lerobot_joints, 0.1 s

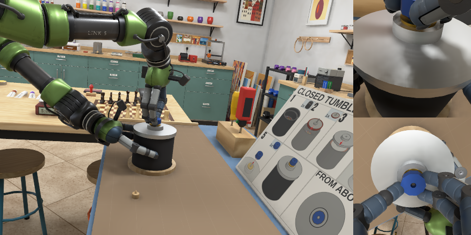R joints -19 14 81 25 -63 140, 566 -12 144, -1 -1 -100, -58 -81 1, 17, tips 0 -17 144, 12 20 146, -12 13 145. L joints -28 1 56 130 -25 -35, 561 -16 67, 94 -9 -34, -10 -99 -1, 102, tips 0 60 145, 12 -60 147, -12 -59 147. Torso joints 812. Camera 385 -754 354, 30 92 -26, 95 -28 11
{"right_j1.pos": -18.9, "right_j2.pos": 14.0, "right_j3.pos": 80.5, "right_j4.pos": 24.5, "right_j5.pos": -63.2, "right_j6.pos": 139.7, "right_grip.pos": 13, "right_thumb_x.pos": 0.0, "right_thumb_y.pos": -17.4, "right_thumb_z.pos": 143.8, "right_index_x.pos": 11.5, "right_index_y.pos": 20.1, "right_index_z.pos": 146.3, "right_middle_x.pos": -11.5, "right_middle_y.pos": 12.6, "right_middle_z.pos": 144.9, "left_j1.pos": -27.8, "left_j2.pos": 1.3, "left_j3.pos": 56.0, "left_j4.pos": 129.7, "left_j5.pos": -25.1, "left_j6.pos": -35.1, "left_grip.pos": 81, "left_thumb_x.pos": 0.0, "left_thumb_y.pos": 60.0, "left_thumb_z.pos": 145.3, "left_index_x.pos": 11.5, "left_index_y.pos": -59.7, "left_index_z.pos": 147.1, "left_middle_x.pos": -11.5, "left_middle_y.pos": -59.3, "left_middle_z.pos": 146.7, "t1.pos": 812.2}

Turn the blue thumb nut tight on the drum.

{"right_j1.pos": -21.8, "right_j2.pos": 12.3, "right_j3.pos": 82.8, "right_j4.pos": 8.5, "right_j5.pos": -55.8, "right_j6.pos": 166.7, "right_grip.pos": 2, "right_thumb_x.pos": 0.0, "right_thumb_y.pos": -10.4, "right_thumb_z.pos": 141.8, "right_index_x.pos": 11.5, "right_index_y.pos": 12.1, "right_index_z.pos": 144.3, "right_middle_x.pos": -11.5, "right_middle_y.pos": 9.6, "right_middle_z.pos": 143.9, "left_j1.pos": -27.6, "left_j2.pos": 1.5, "left_j3.pos": 55.2, "left_j4.pos": 130.2, "left_j5.pos": -25.2, "left_j6.pos": -35.6, "left_grip.pos": 69, "left_thumb_x.pos": 0.0, "left_thumb_y.pos": 20.4, "left_thumb_z.pos": 143.1, "left_index_x.pos": 11.5, "left_index_y.pos": -27.9, "left_index_z.pos": 146.8, "left_middle_x.pos": -11.5, "left_middle_y.pos": -27.3, "left_middle_z.pos": 146.5, "t1.pos": 811.9}
